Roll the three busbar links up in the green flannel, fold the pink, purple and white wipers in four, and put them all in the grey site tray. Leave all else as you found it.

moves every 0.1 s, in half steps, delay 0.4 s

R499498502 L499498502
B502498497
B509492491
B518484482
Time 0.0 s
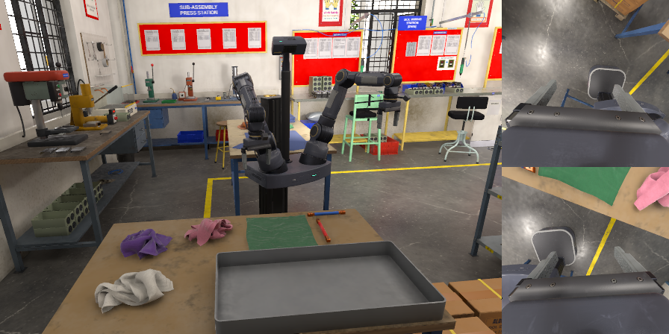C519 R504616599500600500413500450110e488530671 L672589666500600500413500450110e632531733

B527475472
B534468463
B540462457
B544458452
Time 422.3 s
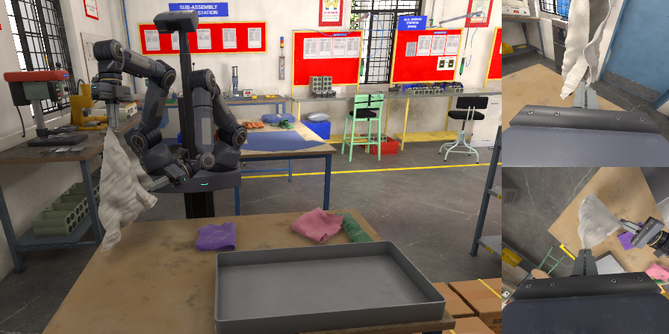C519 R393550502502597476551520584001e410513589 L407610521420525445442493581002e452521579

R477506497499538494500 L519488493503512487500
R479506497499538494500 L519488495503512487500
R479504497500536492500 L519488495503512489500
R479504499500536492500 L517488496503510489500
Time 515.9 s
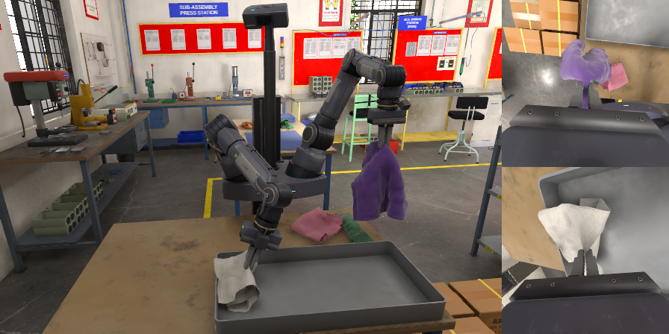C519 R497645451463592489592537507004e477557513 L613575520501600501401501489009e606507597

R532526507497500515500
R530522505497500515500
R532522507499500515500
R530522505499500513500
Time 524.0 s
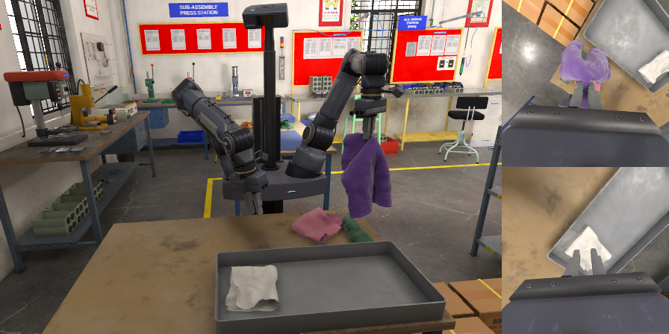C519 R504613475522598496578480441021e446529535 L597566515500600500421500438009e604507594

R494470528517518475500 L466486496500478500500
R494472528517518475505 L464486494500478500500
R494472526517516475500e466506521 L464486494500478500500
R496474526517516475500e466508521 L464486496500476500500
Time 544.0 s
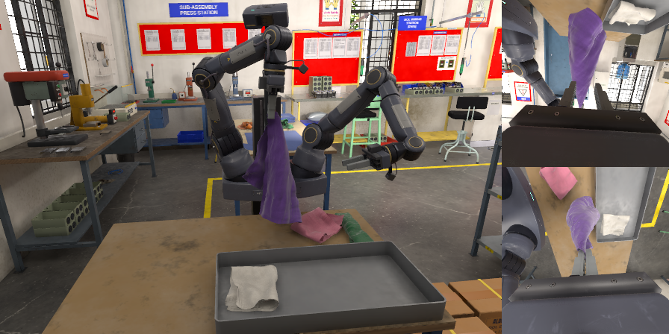C519 R516545505491600499511500401002e462512551 L579588512403521490511500401035e624524576

hold
hold
hold
hold
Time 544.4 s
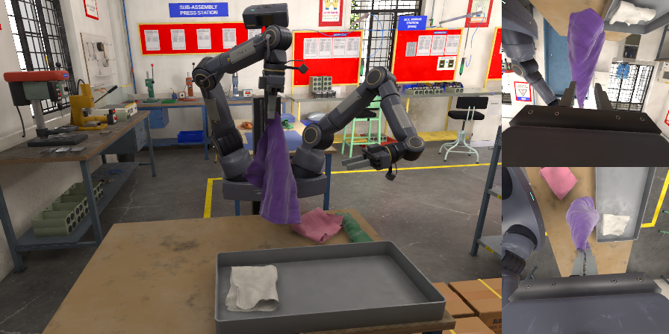C519 R516545505491600499511500401002e462512551 L579588512403521490511500401035e624524576

hold
hold
hold
hold
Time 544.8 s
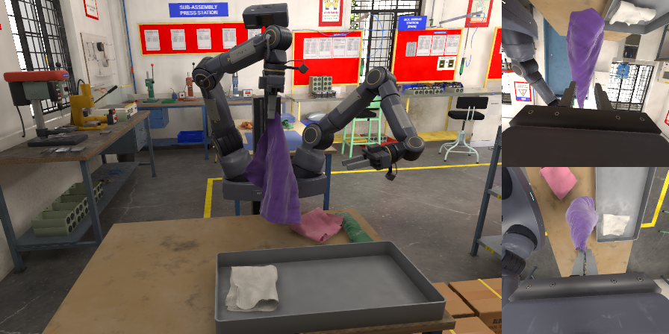C519 R516545505491600499511500401002e462512551 L579588512403521490511500401035e624524576

hold
hold
hold
hold
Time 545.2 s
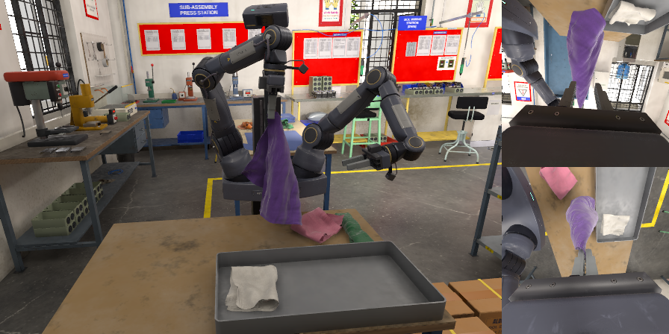C519 R516545505491600499511500401002e462512551 L579588512403521490511500401035e624524576

hold
R499500502500504500500
hold
R497498503500508498500
R497498503500510498500 L496500501
R497498503500514498500
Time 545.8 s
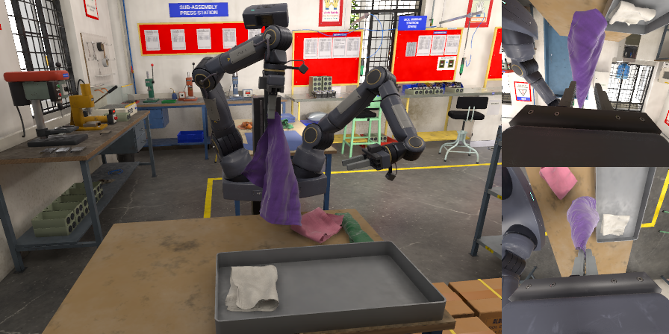C519 R516545505491600499511500401002e462512551 L579588512403521490511500401035e624524576

R499500502500518498500 L494500501
R499498502497522497500 L495500503500500498500
R497498503497522497500 L495502503
R497498503497524497500 L495502503
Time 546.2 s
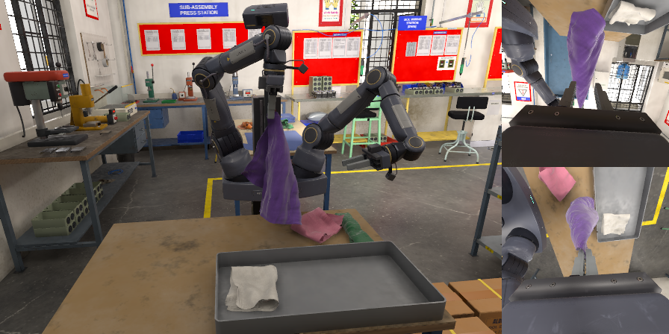C519 R516545505492600499506500400002e462512551 L579588512403521489511500401035e624524576

R497500503497528497500 L494502501
R499498502497532497500 L492502502500498498500
R497498503497532497500 L492502502
R497498503497534497500 L492502502
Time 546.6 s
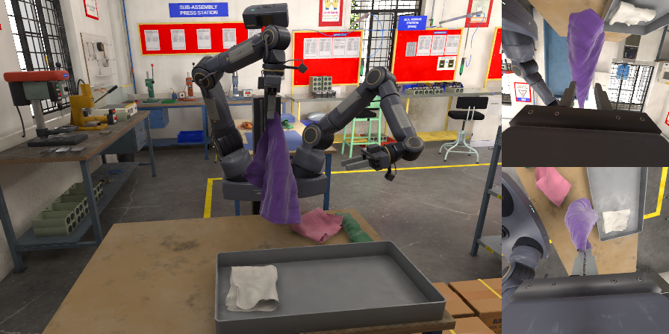C519 R516545505493600499492498400002e462511552 L578588512403522489511500401035e624524576

R497500503497536497500 L492502502
R499500502499536496500 L492502502
R496498501499536496500 L493502504500498498500
R496498501497538497500 L492502502
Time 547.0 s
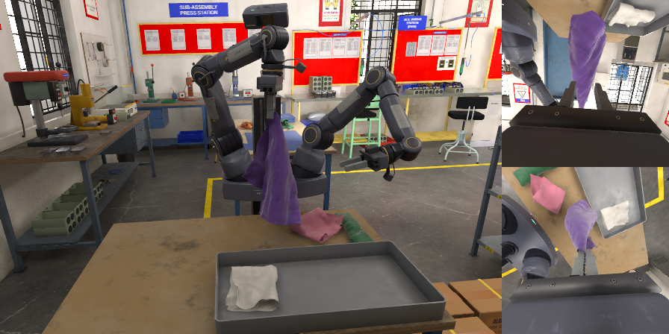C519 R516545505495600498471497404002e461511554 L577589512403522489512500401035e624524576

R497498503497540497500 L490502502
R497498503497540497500 L492504502501500498500
R496498501497540495500 L492504502
R496500501497538497500 L492504502500498498500
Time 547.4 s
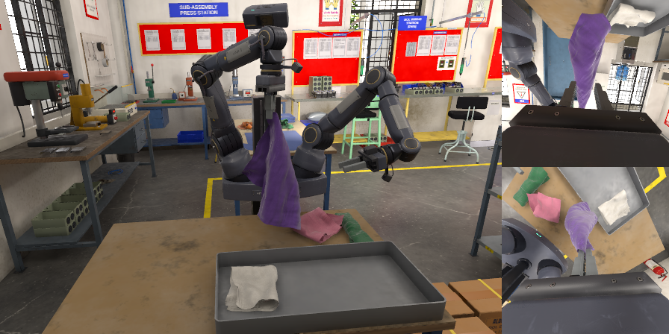C519 R516546505497600498448497415002e461510555 L576590512403523488512500401035e624524576

R497498503497538497500 L491502504500498498500
R499498502497538497500 L491502504
R497498503497538497500 L490502502
R497500503500536498500 L490504502500500498500
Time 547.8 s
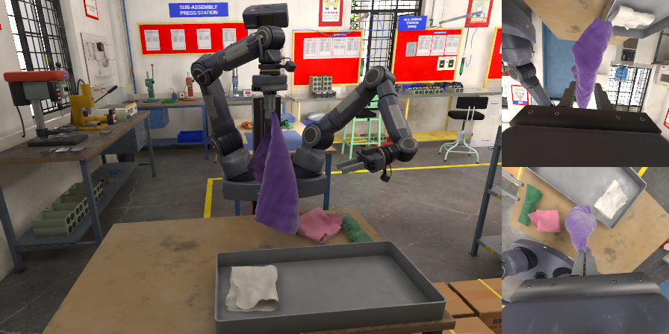C519 R516546505499600497426497433002e460509557 L574591512404524488513500401035e623523576

R497500503500536498500 L490504502
R499498502500534498500 L492502502500498498500
R499498502499532496500 L492502502
R497498503500532498500 L490502502
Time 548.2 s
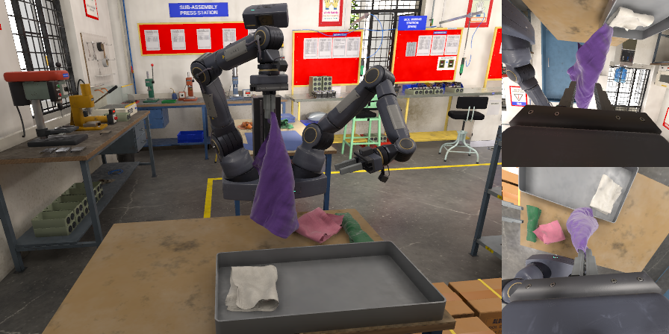C519 R515545505500600495411498455002e460508559 L573592512404525487513500401035e623523576

R497498503500532498500 L490504502
R496498501500532498500 L490504502500500498500
R496498501500534498500 L490504502501498498500
R497498503500536498500 L488502503
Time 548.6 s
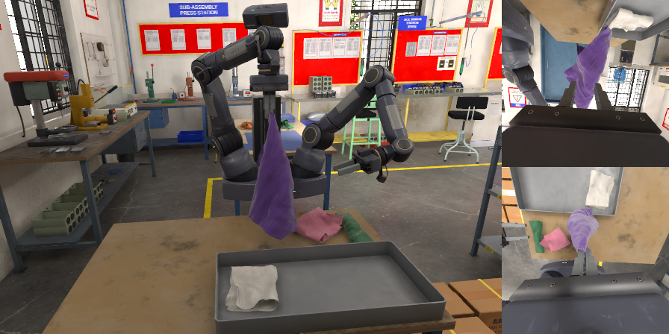C519 R515546505500600495403499478002e460508560 L571593512404526486514500401035e623523576

R499498502500538498500 L486502503
R499500502501538498500e499502496 L486504503500498498500
R499500502501538498500 L486504503
R496500501500538498500 L486504503
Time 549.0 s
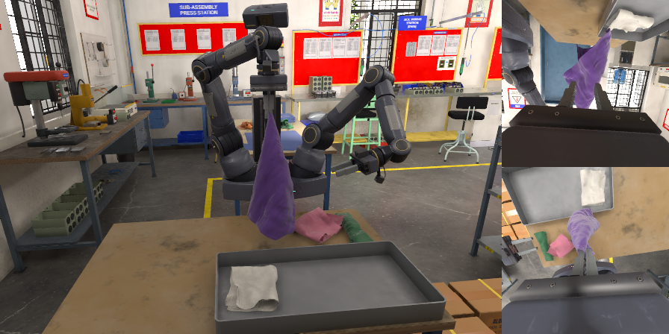C519 R515545505500600495400500501002e461507561 L570594512405527486515500401035e622523576

R497498503500538498500 L486504503500500498500
R497498503500540498500 L486504503
R497498503500540498500 L486504503500498498500
R497498503500538498500 L484504502
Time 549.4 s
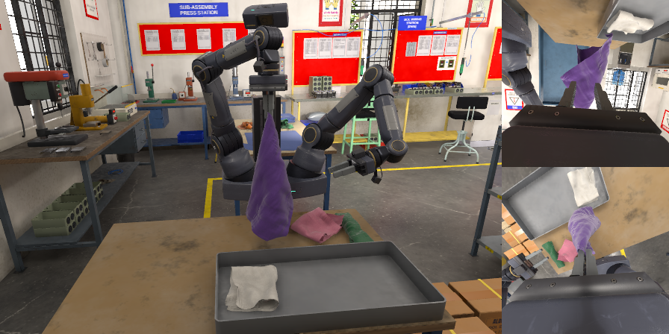C519 R515546505500600495403502525002e461507561 L568595512405527485516500401035e622522576

R497500503500538498500 L484504504500498498500
R496500501500536498500 L486504503
R499498502500536498500 L486504503500498498500
R499498502500536498500 L486504503
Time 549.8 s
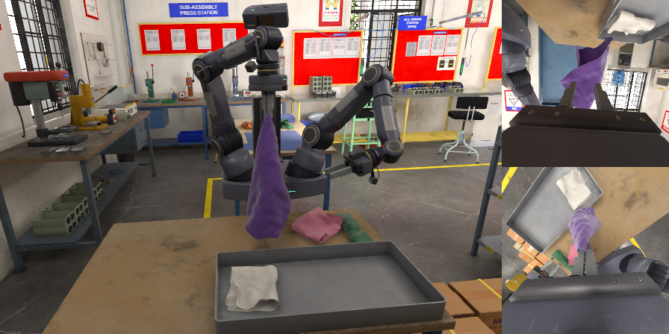C519 R514545505500600495414503550002e461507562 L565596512405528485516500401035e621522575

R497498503500534498500 L486504503
R497500503500530498500 L488504503501498498500
R497500503500528498500 L488502503
R499498502500528498500 L488502503
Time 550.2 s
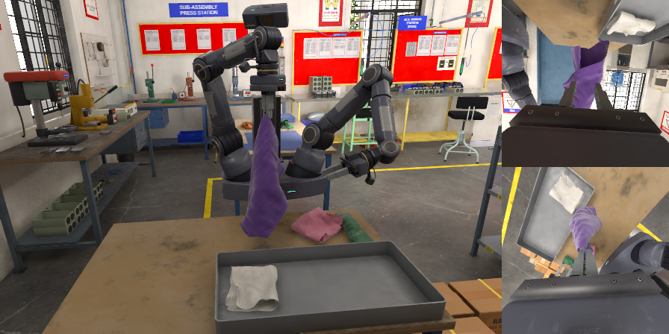C519 R514546505500600495432504573002e462506563 L562597513406529483518500402035e621522575

R499498502500526498500 L490504502
R498498500500522498500 L490502502
R496500501500520498500 L492502502
R497498503500516500500 L492500502
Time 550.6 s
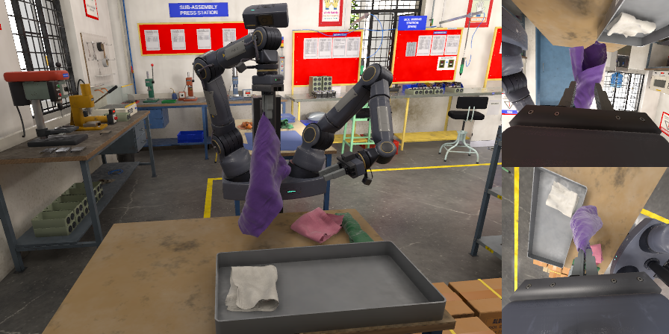C519 R514546505500600495448505585002e462506564 L560598513406530482519500402035e620521575

R499498502500512500500 L494500501500498498500
R499498502500508500500
R499498502500506500500 L497500503
hold
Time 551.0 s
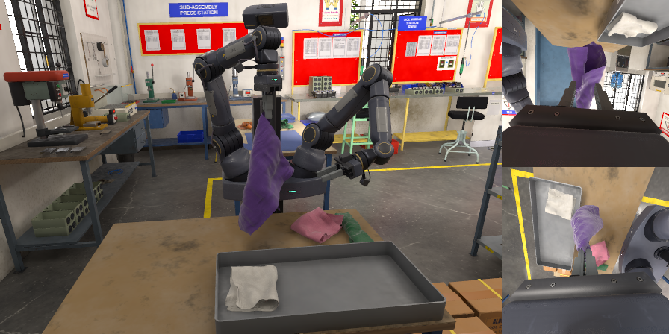C519 R514546505501600495465505594002e462506564 L558599513406530482519500402035e620522574

R499500502
hold
hold
hold
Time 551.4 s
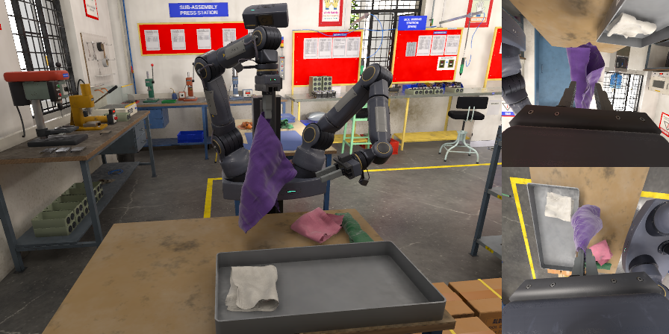C519 R514545505500600495472505596002e463506564 L557599513407531481520500402035e620521575

hold
hold
hold
hold
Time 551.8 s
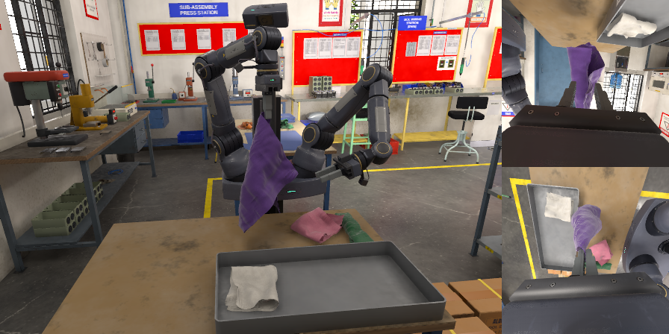C519 R514546505500600495472505596002e463506564 L557599513407531481519500402035e620521575

hold
hold
hold
hold
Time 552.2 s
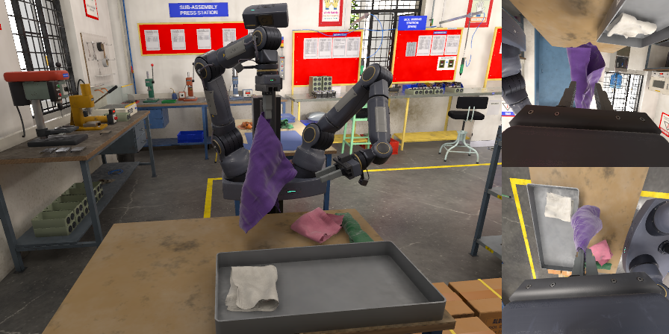C519 R514546505500600495472505596002e463506564 L557599513407531481519500402035e620522575

hold
hold
hold
hold
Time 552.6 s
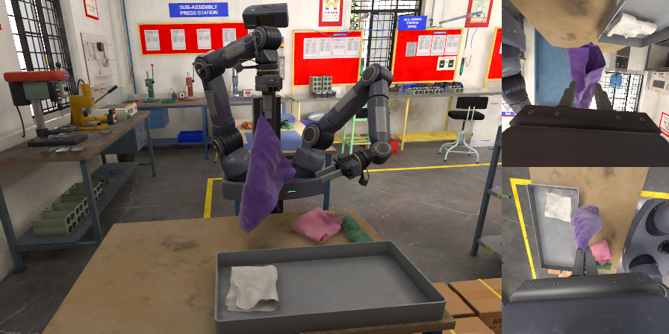C519 R514546505500600495472505596002e463506564 L557599513407531481519500402035e620522575

hold
hold
hold
L499498502
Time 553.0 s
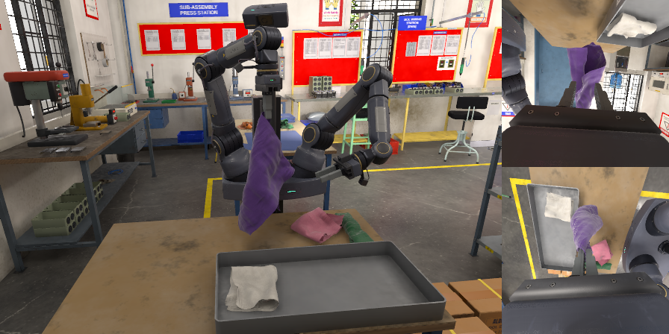C519 R514546505500600495472505596002e463506564 L557599513407531481519500402035e620521575

L497496503500498498500
L493492506498496492500
L488488509497494486500
L484484510493490481500
L480480511492486477500
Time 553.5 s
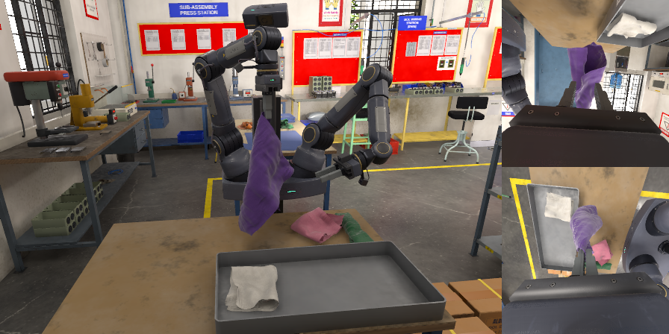C519 R514546505500600495472505596002e463506564 L557599513407531481520500402035e620521575

L478476511491484473500
L475474514493484471500
L473474515492484469500
L470476513492484469500
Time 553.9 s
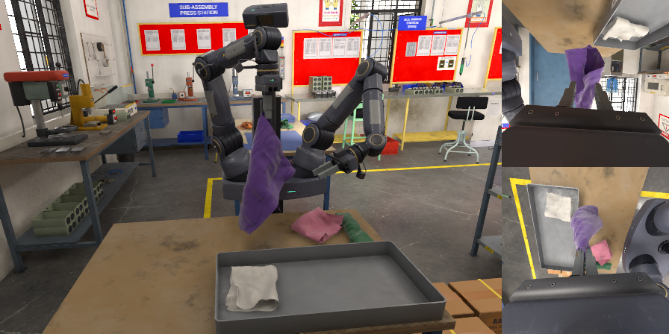C519 R514546505500600495472505596002e463506564 L555597514412540475525495403035e616517580

L470476513491484471500
L472480511492486475500
L474482510493488479496
L475486506496490484500
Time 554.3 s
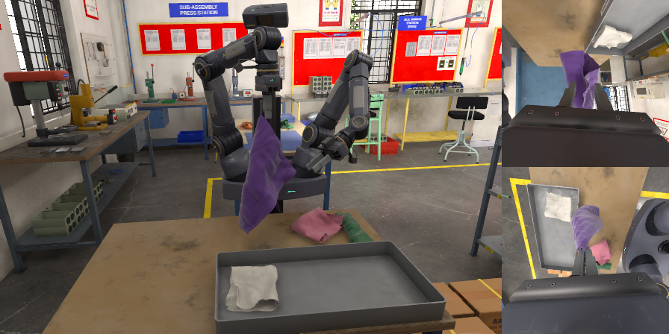C519 R514546505500600495472505596002e463506564 L550592517426556463534483407035e607508594

L476490504498494490500
L475496500499498494500
L474502496
L473508492
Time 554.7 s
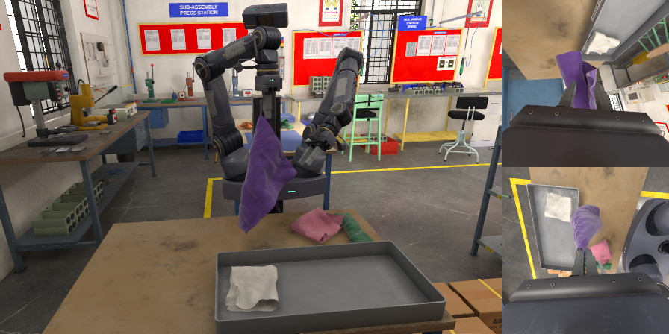C519 R514546505500600495472505596002e463506564 L544588519440565453539472412035e602505605

L474514488
L474518486
L474518486
R499498502 L478516487
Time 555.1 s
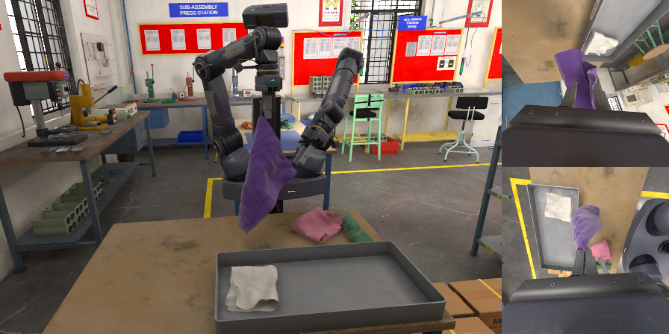C519 R514546505500600495472505596002e463506564 L540588518443567452539470413031e602505605

L483516488
L487512491
L490508494
hold
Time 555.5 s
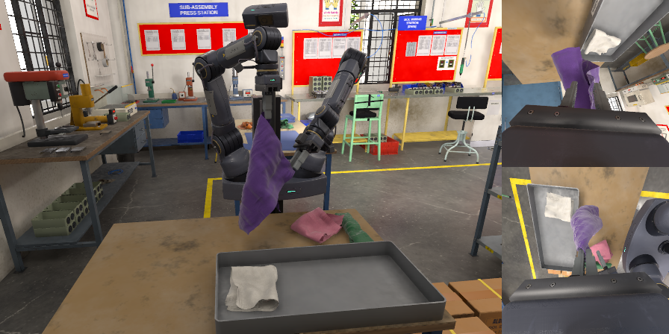C519 R514546505500600495472505596002e463506564 L534592514443566452539471413031e603506596

hold
hold
hold
hold
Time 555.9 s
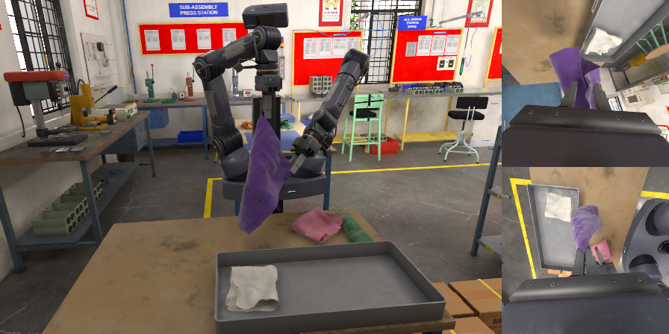C519 R514546505500600495472505596002e463506564 L532594512443566452539471413031e603507590

hold
L500500502
hold
hold
hold
L500498502500500500493
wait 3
L499498502500500500494
L500498500
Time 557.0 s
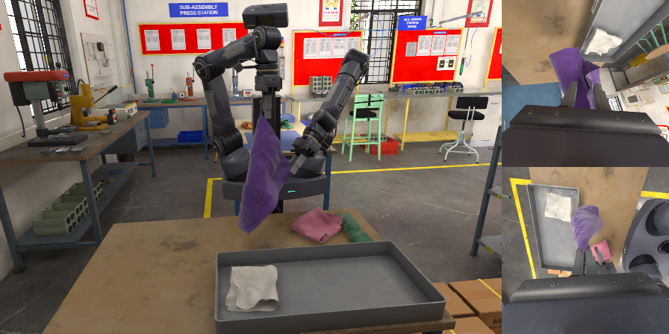C519 R514546505500600495472505596002e463506564 L532594512443566452539470413031e603507590

L500498500498500500494
L500498500
L500498500500500500496
hold
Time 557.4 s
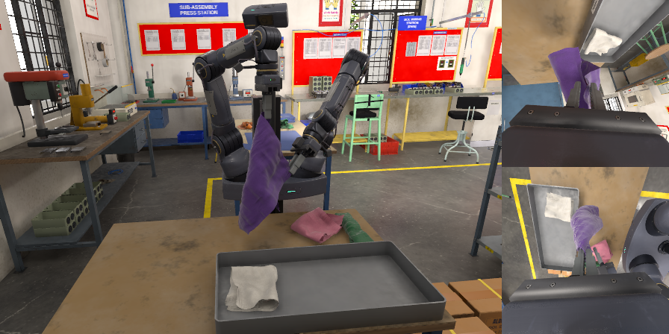C519 R514546505500600495472505596002e463506564 L532594512443566452539471413018e603507590

L500498500
hold
L500500502500500500495
hold
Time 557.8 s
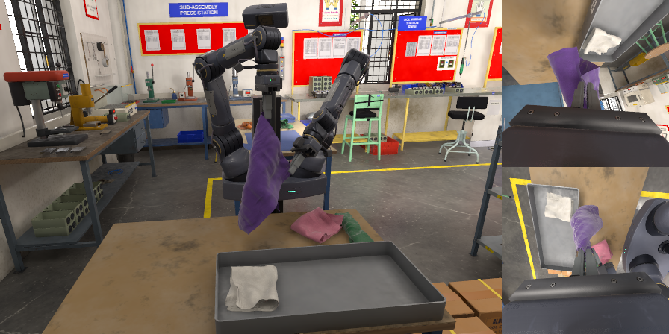C519 R514546505500600495472505596002e463506564 L532594512443566452539470413005e603507589

hold
hold
hold
hold
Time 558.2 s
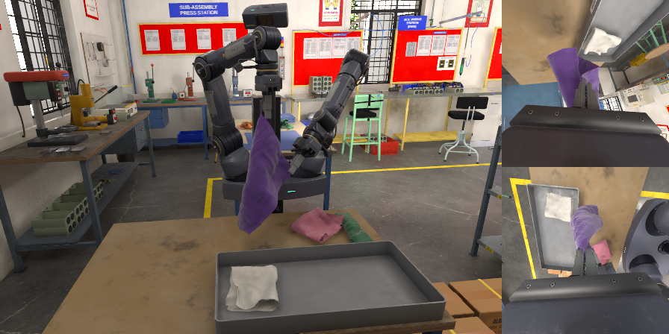C519 R514546505500600495472505596002e463506564 L532594512443566452539470413002e603507589

hold
hold
hold
hold
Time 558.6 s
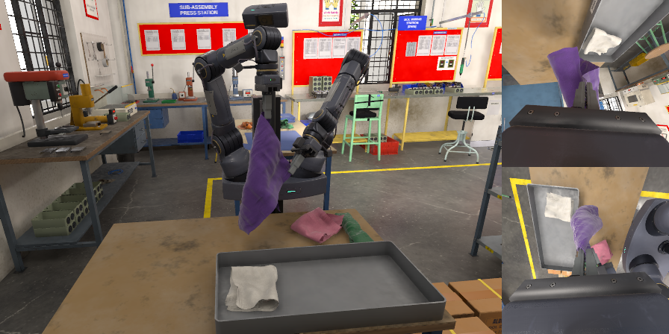C519 R514546505500600495472505596002e463506564 L532594512443566452539470413002e603507589

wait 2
R497498503500498500500 L500498502
R495500503500494500500 L499496502
R490500502500490500500 L499494502501500498500
R488502503500486500500 L499492502503500495500
R484502502502482500500 L496492501503500495500
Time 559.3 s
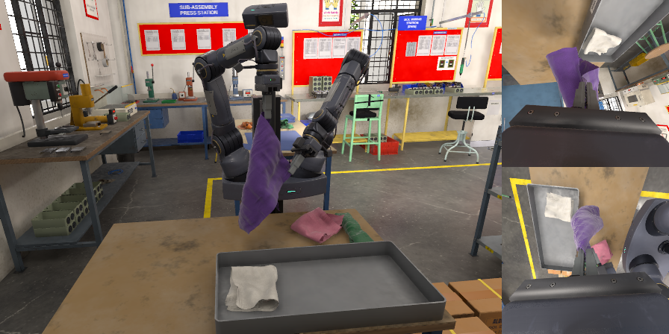C519 R514546505500600495472505596002e463506564 L532594512443566452539470413002e603507589

R480502503502476500500 L496492501503502495500
R478502501502472501500 L494490501505502495500
R476504502502470501500 L495488503504502493500
R472506503502466501500 L495486503504502493500
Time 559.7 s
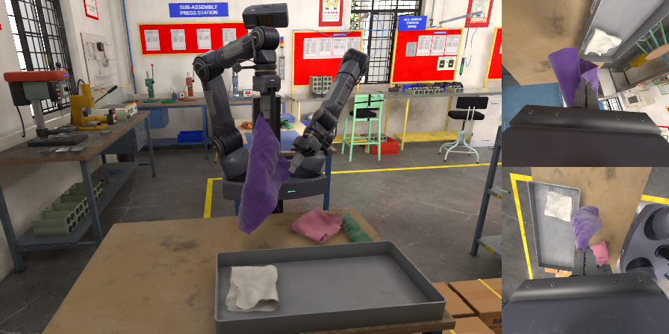C519 R512546505500600495466505594002e461506565 L532593512444568453539471412002e602506590

R470506503502462501500 L497486503504502493500
R470504503502462501500 L496486501506502492500
R467506502502462501500 L496484501506502490500
R467506502502460501500 L494486501506502490500
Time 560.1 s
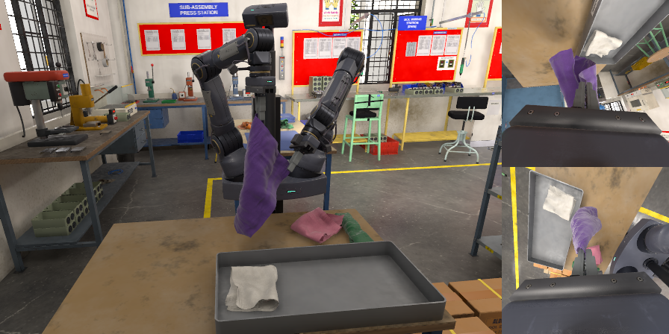C519 R508547504501600497449503586002e459506565 L531591511446571455536472411002e599505592

R466506502500460502500 L493484504506502490500
R468504504500460500500 L493484504506502492500
R468506504502462500500 L495486503506502492500
R468506504502462501500 L494486501506502492500
